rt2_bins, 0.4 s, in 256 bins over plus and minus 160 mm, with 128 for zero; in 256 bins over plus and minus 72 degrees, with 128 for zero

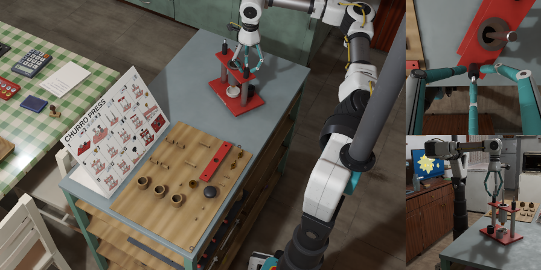R 485 -447 235, 0 -2 -100, -50 -86 2, 29, tips 0 -21 199, 18 11 200, -18 11 199. Base. Camera -22 767 1461, 31 -54 -78, -87 -50 0

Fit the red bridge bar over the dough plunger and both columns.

0 129 135 161 128 128 119 169 128 114 128 140 135 128 116 135 128 128 128 128
